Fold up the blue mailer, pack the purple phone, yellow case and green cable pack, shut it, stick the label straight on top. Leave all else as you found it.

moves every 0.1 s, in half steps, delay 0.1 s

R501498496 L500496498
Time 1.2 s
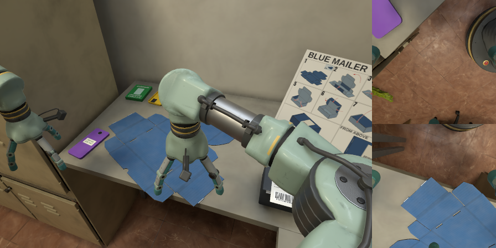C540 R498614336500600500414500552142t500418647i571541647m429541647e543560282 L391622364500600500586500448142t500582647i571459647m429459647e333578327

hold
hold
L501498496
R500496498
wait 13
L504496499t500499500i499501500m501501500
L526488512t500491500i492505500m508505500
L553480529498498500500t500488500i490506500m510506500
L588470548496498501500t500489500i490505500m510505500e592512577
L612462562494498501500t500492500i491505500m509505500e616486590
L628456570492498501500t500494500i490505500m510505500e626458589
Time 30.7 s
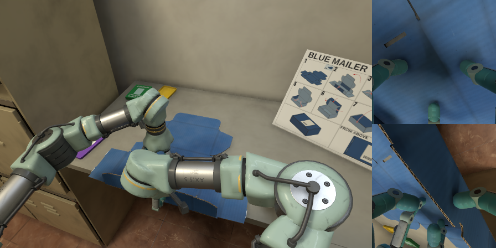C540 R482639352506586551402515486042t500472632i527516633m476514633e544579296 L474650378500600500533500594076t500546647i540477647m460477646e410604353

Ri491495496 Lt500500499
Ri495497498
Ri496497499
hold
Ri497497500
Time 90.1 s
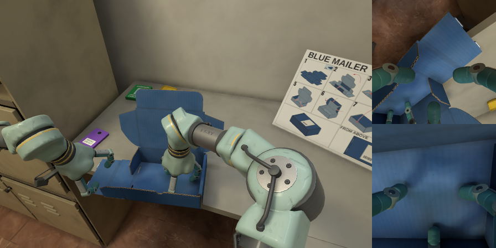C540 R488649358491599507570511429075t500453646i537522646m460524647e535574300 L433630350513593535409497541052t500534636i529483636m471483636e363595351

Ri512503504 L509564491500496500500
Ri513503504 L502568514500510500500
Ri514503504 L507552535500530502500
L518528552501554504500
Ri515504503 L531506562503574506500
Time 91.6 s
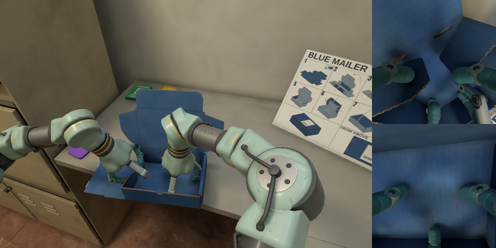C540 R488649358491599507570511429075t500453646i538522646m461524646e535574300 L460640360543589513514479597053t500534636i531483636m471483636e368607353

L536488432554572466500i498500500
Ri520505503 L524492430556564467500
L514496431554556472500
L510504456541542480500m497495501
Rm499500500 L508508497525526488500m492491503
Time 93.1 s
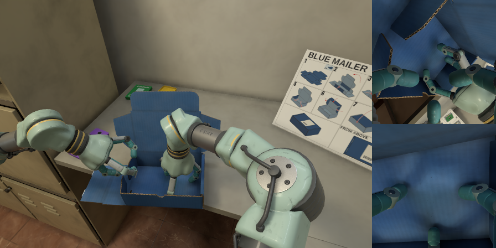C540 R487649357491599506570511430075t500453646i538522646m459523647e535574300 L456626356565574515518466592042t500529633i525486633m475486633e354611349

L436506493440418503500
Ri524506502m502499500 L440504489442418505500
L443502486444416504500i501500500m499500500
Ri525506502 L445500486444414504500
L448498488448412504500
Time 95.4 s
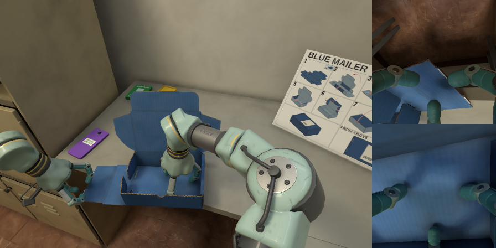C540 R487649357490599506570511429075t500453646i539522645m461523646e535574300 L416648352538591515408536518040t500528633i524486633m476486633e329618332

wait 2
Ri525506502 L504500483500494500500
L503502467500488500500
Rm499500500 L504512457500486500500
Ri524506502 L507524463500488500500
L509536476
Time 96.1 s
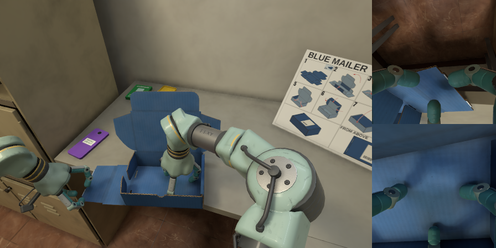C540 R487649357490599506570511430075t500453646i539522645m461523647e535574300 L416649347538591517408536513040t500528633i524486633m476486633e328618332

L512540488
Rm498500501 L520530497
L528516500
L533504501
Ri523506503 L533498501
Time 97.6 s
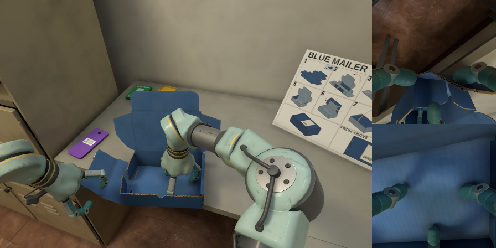C540 R487649357491599506570511429075t500453646i538522645m460523647e535574300 L432635341533589531430501571051t500535634i528483634m472484634e352601347

L547472487546576540500t500499500
L549478489545574544500t500498500
Rm497501500 L553488492543574546500
L556496494542572548500e591418501
L556506496540570553500t500499500
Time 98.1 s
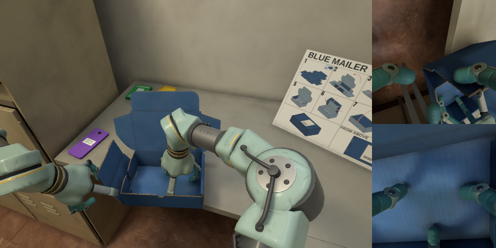C540 R487649357491599506570511429075t500453646i538522645m460523647e535574300 L441630338526586544482460590052t500535635i529483635m471483635e369584350

L550510499541568557500
L541518502541564561500
L533522505541558561500
Rm498502501 L526526514538548555500t500499500
L521524521531536548500t500501503i502499503m498499503
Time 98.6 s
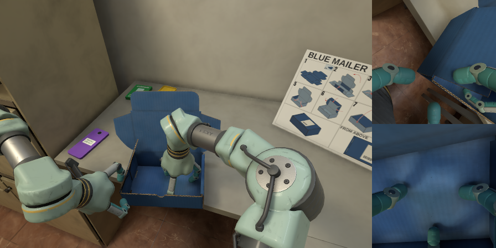C540 R487649357491599506570511429075t500453646i538522645m460523646e535574300 L450633339516579559543441568052t500534635i529483635m471483635e390569347

L515518530514526538500t500500502
Ri524507502 L511512535494518531500t500501501
L509508535472518526500t500501499
L510506529455520527500t500501498
L510510525445524524500t500501499
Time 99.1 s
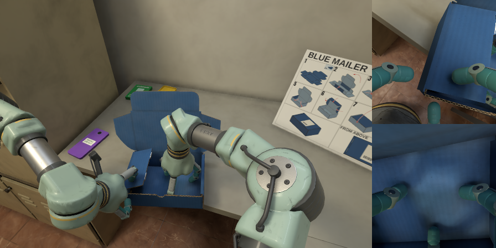C540 R487649357491599506570511430075t500453646i538522645m460523647e535574300 L452636345507581559569454556054t500533634i531482638m469482638e391568346

Ri524507502 L511514519440528521500
L508522515440532517500
L506530511442532515500t500501502i499501498
L503540508447530512500t500500502i497502499m503502499
L503544504457526508500t500497502i494504498m507504498
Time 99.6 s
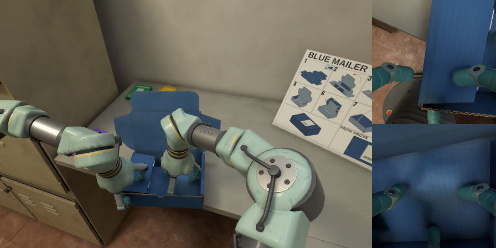C540 R487649357491599506570511429075t500453646i538522645m460523647e535574300 L453640347502598521585488551053t500533633i530483637m469482638e385576350

L502536502472518504500t500496501i493504498m508505497
Lt500498501i497502499m504502499
Lt500499499m502501499
Li501500500m501500500
Rm497503500 L500504500498498500500t500501500i502499500m499499500
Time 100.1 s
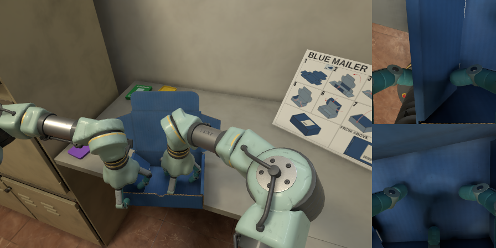C540 R487649357491599506570511429075t500453646i538522645m460523647e535574300 L454645346501600506590497542045t500530634i525485635m473485636e384580351

L500504500i503499501m498499501
L498506498496506503500t500501501i502499501m498499501
Ri525506502 L495510497495518505500t500502501m499499500
L491512493491532507500t500502501i502499500m499499499
L491514491491538507500t500502501
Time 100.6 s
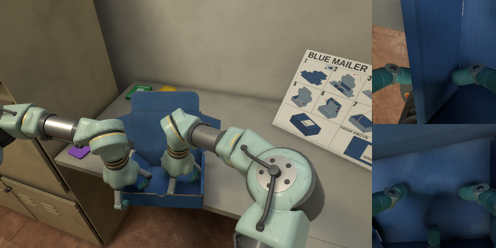C540 R487649357491599506570511429076t500453646i538522645m460524646e535574300 L453646346499600504594499535051t500534634i528484636m471483636e384581351

L489514494491542507500t500498499i500499500m501500500
L490516498493542507500t500494498i496502498m505503499
Rm498501501 L490516501495544507500
L490516503497544507500
Rm499501501 L491514505499536506500
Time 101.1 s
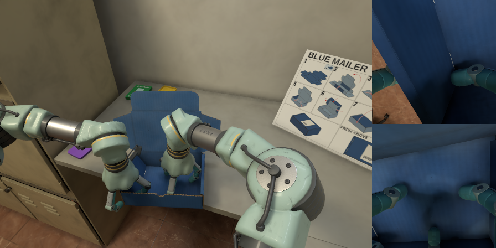C540 R487649357491599506570511429076t500453646i538522645m460523646e535574300 L451649345495600501600505507044t500530633i526485634m475485635e384581351

L491516509499524504500t500495498i496502496m503502495
L491516509
L493512509498504502500t500495499i497502497m502501497
L493510507
Li499501500m501500500
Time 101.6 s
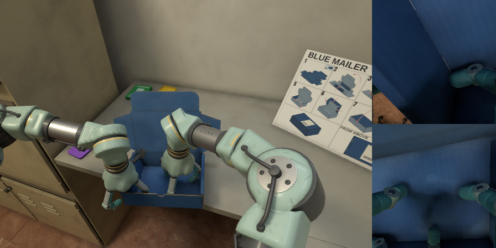C540 R487649357490599506570511430075t500453646i538522645m460523647e535574300 L450651346494600501599506492038t500530632i522487630m478487630e384581351

L493510505t500494499i498501499m502501499
Lt500493499i498501499
Lt500493498i497501499m502502499
L490508503500498502500t500492498i498501499m502502499
L490508503500498498500i497502499m503502499
Ri524507502 L490508503498498488500t500491498
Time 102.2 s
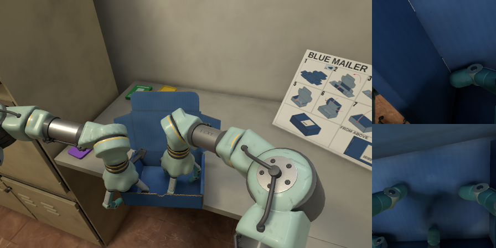C540 R487649357490599506570511430075t500453646i538522645m460523647e535574300 L449651346494600501599506492033t500529631i519489629m481489629e384582351

L490508503497498480500t500491497i497502498m503501498
Rm499502500 L490506503496498474500t500490497
L490506503498498474500t500490496i498502498m503502498
L492504503498498474500t500489496i498501499
L492502503498498472500t500489495i498501499m502502499
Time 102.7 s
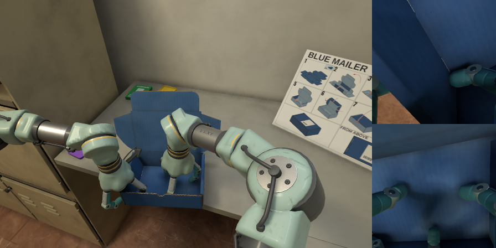C540 R487649357491599506570511429075t500453646i538522645m460523646e535574300 L449652347510600500599490492027t500529633i516491627m484491627e373587352

L494502501496498472500t500488494i498501499m502501499
L494500501496498476500t500483493i493504498m507504498
Lt500483493i493504498m507504498
Ri524508502m500502500 L494498503500498498500t500483492i493504497m507504497
L496498503500498512500t500485492i495504497m505504497
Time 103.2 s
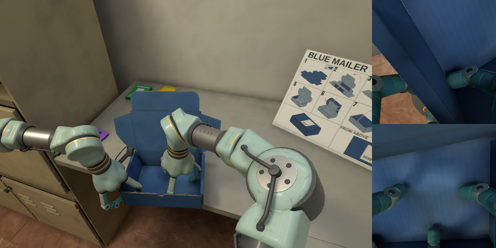C540 R487649357491599506570511429075t500453646i538522645m460523646e535574300 L449652347525597498597475492017t500524633i511493626m489493626e365593351

L498498502501498522500t500483492i493505497m507505497
Rm500502501 L498498502502498526500t500484492i493505497m507505497
L500498502502498528500t500486492i492506496m508506496
L500500502502498528500t500485491i491507495m509507494
L500502502502498528500t500484491i491507494m510507493
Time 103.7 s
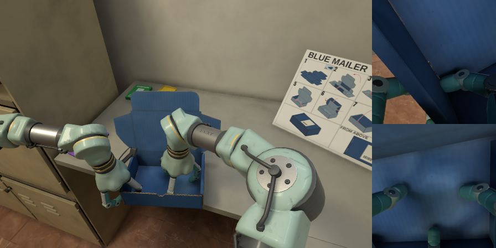C540 R487649357490599506570511429075t500453646i538522645m460523647e535574300 L449652347510600500599490492006t500516632i506495626m493494627e375586352

L500502502502498528500t500484490i490507493m510508492
L498504502502498524500t500484489i490508491m511508490
L498504502500498516500t500483489i489509490m512509489
Rm500501500
Lt500483488i488510489m513510488
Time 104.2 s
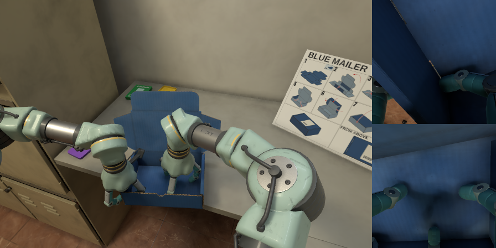C540 R487649357490599506570511430075t500453646i538522645m460523647e535574300 L449651347494600501600506492006t500515632i506494628m493494628e383582351

Lt500482487i488510488m513510487
Li487510487m514510486
Lt500483488i488510489m512510488
Lt500486491i492507493m508507492
Lt500489493i496505496m505505495
Lt500491495i498504498m503504497
Lt500492496i499503499m501503499
Lt500493496i501502499m500502499
Rm501501501 Lt500494497i501502500m499502500
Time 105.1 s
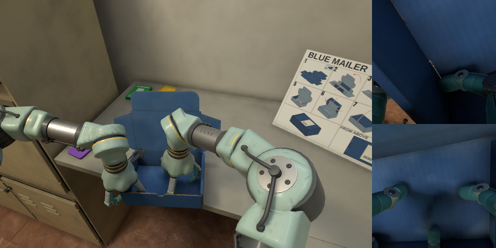C540 R487649357490599506570511429075t500453646i538522645m460523647e535574300 L449651347494600501600506492007t500515632i506494628m493494628e383582351

Li502502501
Li502501501m498501500
Lt500497499i501501500m499501500
L496500503t500500499i499500500m501500500
L496488503t500502500i501499500m499499500
L498466502500496502500t500503500i502498500m498499500
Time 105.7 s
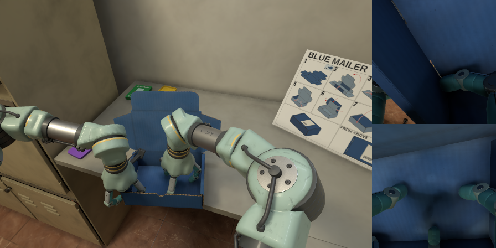C540 R487649357490599506570511430075t500453646i539522645m460523647e535574300 L448651347493600501599507492009t500518632i507493628m492493629e383582351

Ri523508502 L500440502500492500500t500503500i504498500m496498500
L505414503500486500500t500503499i507497501m494497501
Rm500501500 L502410512502470502500t500503499i508497503m493497503
L498424531505446507500t500502500i507498503m494498503
L494448541507430509500t500500501i505499503m495499502
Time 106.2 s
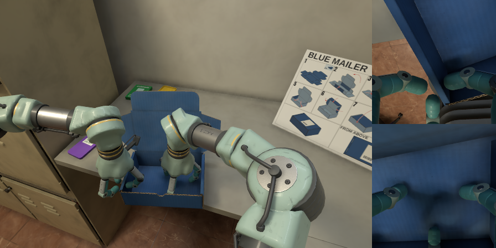C540 R487649357490599506570511429076t500453646i539522645m460523647e535574300 L448636348492600501599508508024t500523632i516490630m484490631e383573348

L493470546508428511500m497499501
L491490536507446509500t500499500m498499501
L492510525505468505500
L494524513i501500501m499500501
Ri522507503m501500500 L497532507
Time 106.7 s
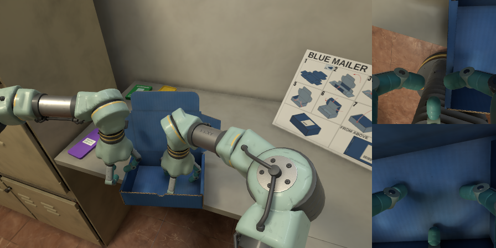C540 R487649357490599506570511429076t500453646i539522645m460523647e535574300 L446634355486599501590512543027t500522633i518489632m481489632e384571347

L500532502
L500534502
L500534500t500502503
hold
Lt500505508
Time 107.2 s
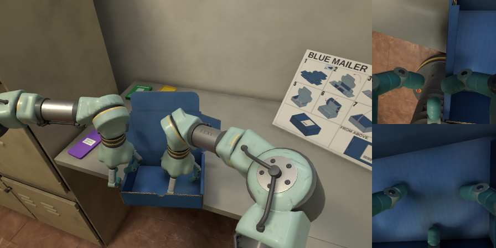C540 R487649357491599506570511430075t500453646i538522645m460523646e535574300 L446637356488599503590510543025t500518627i519489633m481489633e384573348

L493524497t500507509
Ri522508503 Lt500508510
Lt500509511
R506536499t500499500i524509502m499502500 L493520497t500515511i505497500m496497500
R506524499i524510502 L489496496t500526513i512493504m488493504
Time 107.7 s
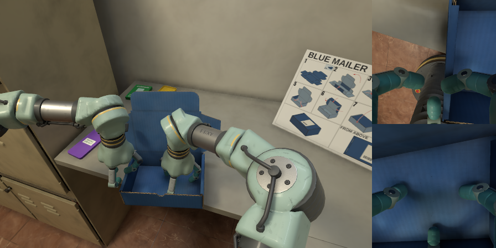C540 R487649357491599506570511430075t500453646i538522645m460523646e535574300 L446637356489599503590509544026t500518627i519489633m481489633e384573348

R506506499m498502500 L482468490497498505500t500535516i513492507m487492507
R504478499i525510502 L475438483502488498500t500535514
R504444499t500501501i522509502m499501501 L470422472506476489500t500528507
R501404494497504507500m499501500 L461430457510454474500t500509501
R491372483500512502500t500501500i493498499 L453448444514438459500t500487497
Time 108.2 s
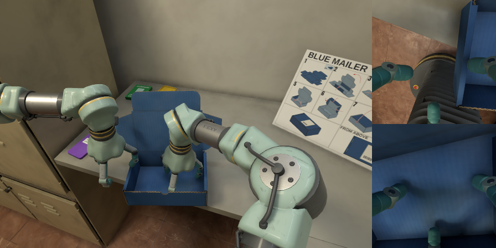C540 R488642358487599504570512429091t500453647i560530648m459524647e535571298 L441626353494600504584503554072t500556643i533481640m468481640e375568345

R476392461504538497500i483494499m500499500e487428464 L447466445513428452500t500483497
R461436441505564495500i483494499m501499500e486432462 L445474456509426448500t500487497
R455474428509586495500i489496499e488438461 L453478469503436455500t500494499
R456488424512596496500 L460482478498448462500
R461496425514594498500 L476486485498468476500
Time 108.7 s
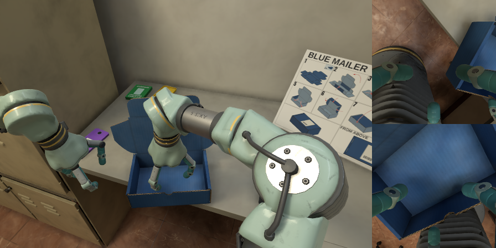C540 R482628349493599512540514409078t500454646i542524647m460524647e533559291 L432621345521597513549478584060t500539640i533481640m467481640e353575341

R467510430514586500500
R481538450510562501500
R492564473506538501500
R499570496
R499558510
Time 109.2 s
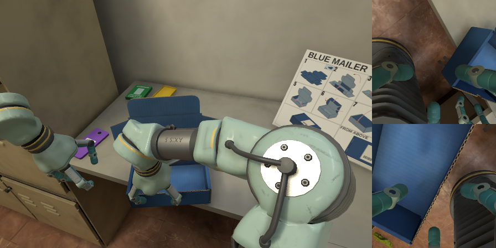C540 R477636338502598521492521403077t500454646i541523647m460523647e530553289 L430619344527595515538475589060t500538640i533481640m467481640e346578338

R502536524500504500500
R503520536500506500500
R505508550500510500500
R509502559500516502500
R510500567500520502500m500499500
